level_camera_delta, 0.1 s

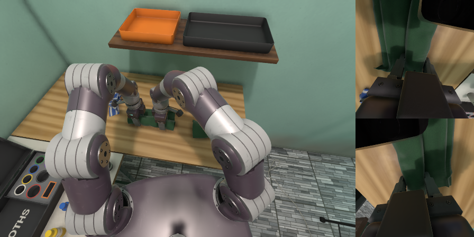R -73 685 428, 0 100 0, 17 0 99, 50. L -202 685 451, 0 100 -2, -17 -2 -99, 49. Base. Head -6 56. Camera 1460, 0 83 56, 100 0 0

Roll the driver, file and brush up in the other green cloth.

R500501501500500500497 L501500501500500500497 B500500500 E501500
